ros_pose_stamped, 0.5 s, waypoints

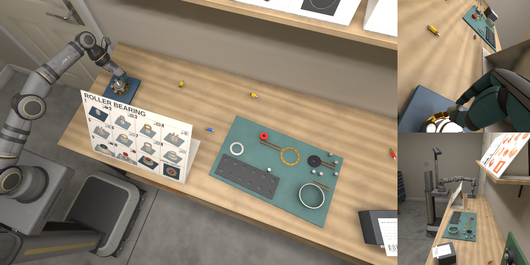R 605 -162 956, 1 0 -100, -29 -96 0, 3, tips 13 27 104, 13 49 106, 6 37 55. Base. Camera 170 -740 1871, 32 18 -93, 36 -93 -5
pose: {position: {x: 0.6049, y: -0.1615, z: 0.9561}, orientation: {x: -0.989, y: 0.145, z: -0.006, w: 0.001}}
gripper: {position: 0.0032}
thumb: {thumb_x: 0.0125, thumb_y: 0.0273, thumb_z: 0.1044}
index: {index_x: 0.0131, index_y: 0.0493, index_z: 0.1057}
middle: {middle_x: 0.0057, middle_y: 0.0369, middle_z: 0.0548}
base: {forward: 0.0000, left: 0.0000, turn_left: 0.000}

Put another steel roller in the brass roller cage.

pose: {position: {x: 0.6063, y: -0.1632, z: 0.9547}, orientation: {x: -0.998, y: 0.049, z: 0.029, w: 0.026}}
gripper: {position: 0.0004}
thumb: {thumb_x: 0.0132, thumb_y: 0.0342, thumb_z: 0.1024}
index: {index_x: 0.0141, index_y: 0.0412, index_z: 0.1027}
middle: {middle_x: 0.0056, middle_y: 0.0369, middle_z: 0.0546}
base: {forward: 0.0001, left: 0.0002, turn_left: 0.000}
